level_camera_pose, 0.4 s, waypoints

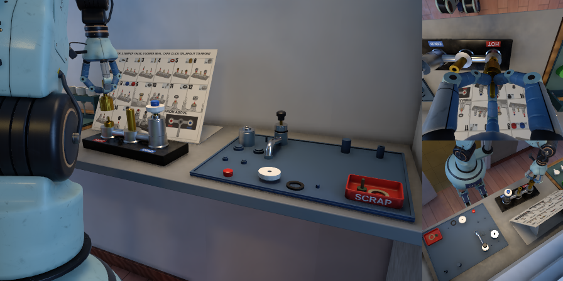R -302 149 869, 0 100 -1, -50 1 87, 6, tips 0 -11 132, 9 5 132, -9 5 132. Base. Camera 308, -1 32 95, 100 2 0
R424537467500600499450501587006t500500500i500500500m500500500 B500500500

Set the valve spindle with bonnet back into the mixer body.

R424542468500600500450500587000t500506495i491494493m510494492
